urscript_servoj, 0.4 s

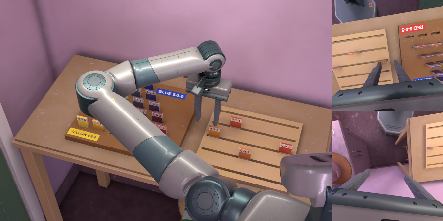R joints 103 11 -85 70 -81 102 -120, 681 -21 241, 0 0 -100, 0 100 0, 128. L joints -49 99 52 119 96 -90 52, 446 495 114, -1 1 -100, -28 96 1, 46. Torso joints 634. Base. Camera -500 -86 1316, 54 43 -72, 59 -81 -3
servoj([1.7989, 0.1969, -1.4774, 1.2185, -1.4072, 1.7752, -2.0923]) # right
rq_move(0) # right
servoj([-0.8532, 1.7204, 0.9115, 2.0760, 1.6737, -1.5790, 0.9070]) # left
rq_move(163) # left
set_torso([0.634])
set_base([0.000, 0.000, 0.0000])

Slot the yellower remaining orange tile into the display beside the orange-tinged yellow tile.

servoj([1.7987, 0.1970, -1.4771, 1.2203, -1.4069, 1.7748, -2.0906]) # right
servoj([-0.8252, 1.7919, 0.8140, 2.0829, 1.6850, -1.4777, 0.9565]) # left
set_base([0.000, 0.000, 0.0001])
